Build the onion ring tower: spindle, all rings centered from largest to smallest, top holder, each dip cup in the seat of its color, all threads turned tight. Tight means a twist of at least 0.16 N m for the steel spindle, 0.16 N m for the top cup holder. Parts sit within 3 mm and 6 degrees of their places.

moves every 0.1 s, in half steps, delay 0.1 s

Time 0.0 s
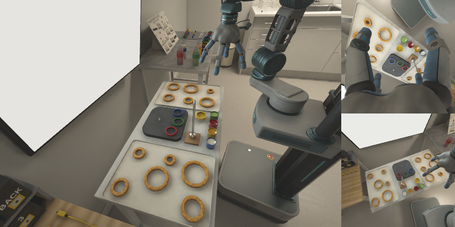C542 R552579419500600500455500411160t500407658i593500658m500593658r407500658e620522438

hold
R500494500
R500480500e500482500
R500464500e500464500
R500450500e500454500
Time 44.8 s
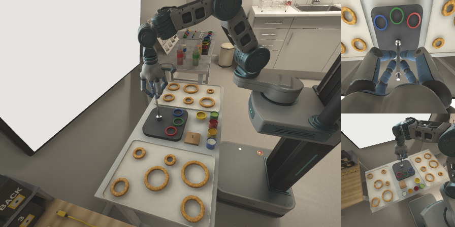C542 R475607405500600500415500447020t500481657i520500657m500520657r481500657e544522415

R500500500500388500500
R500500500500388500500
R500500500500390500500
R500500500500390500500
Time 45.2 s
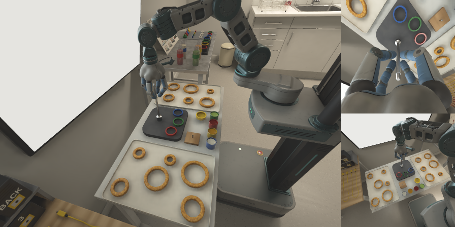C542 R475607405500600500479500402020t500481657i520500657m500520657r481500657e544523417

R502500501500388500500
R500500500500388500500
R500500500500396500500e501510509
R500500500500434500500
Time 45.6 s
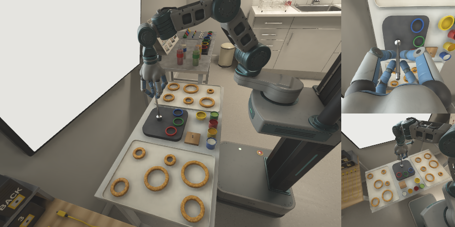C542 R475607405500600500556499417020t500481657i520500657m500520657r481500657e543525418

hold
hold
Rt500505500i496500500m500495500r504500500
R500500500500500500500
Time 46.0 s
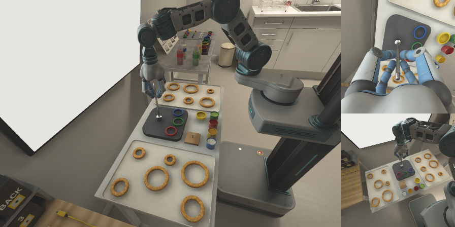C542 R475607405501600500571499430020t500481657i519500657m500520657r481500657e543526419

Rt500505500m500495500r504500500
Rt500505500i496500500m500495500r504500500
Rt500505500m500495500r504500500
Rt500499500i496500501m500495500r504500501
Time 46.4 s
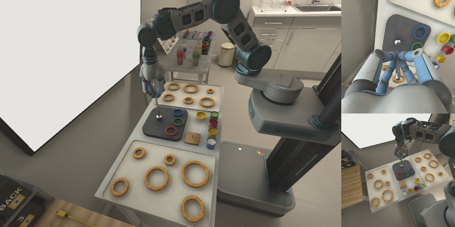C542 R475607405501600500571499430008t500487658i515500657m500514658r486500657e543526418

Rt500499499i496500500m500500499r499500500
Ri495500500m500500499
Rt500512495i487500493m500484492r515500492
Rt500519490i476500484m500472483r527500484
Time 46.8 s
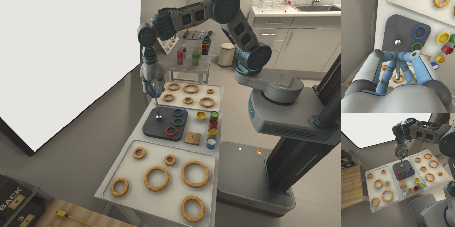C542 R475607405501600500571499430008t500486657i512500658m500513658r485500658e543526418

R500500500499508502500t500519489i474500481m500471481r529500482
R500500500500546500500
R500500500500586500500
R500500500500608500500t500519488i474500481m500470479r529500480
